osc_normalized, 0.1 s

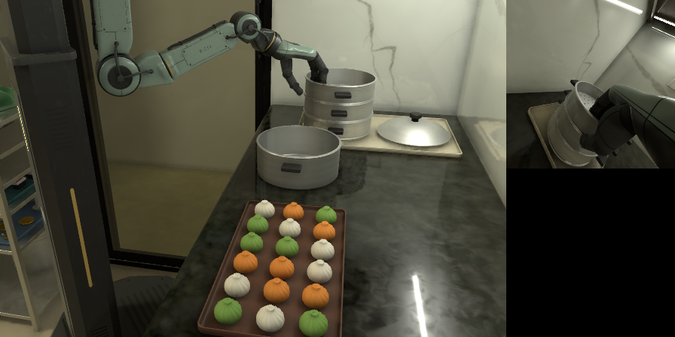R 562 -82 958, 30 -8 -95, 92 -23 31, 26, tips 20 34 149, 27 78 150, 5 79 150, -16 79 145. Base. Camera -247 -1131 1336, 46 77 -44, 86 -52 0

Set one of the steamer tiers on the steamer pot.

[0.000, 0.000, 0.000, 0.000, 0.000, 0.000, 0.58, 0.000, 0.013, 0.000, 0.000, -0.018, -0.001, 0.000, -0.006, 0.000, 0.000, -0.012, 0.000, 0.000, 0.000, 0.000]
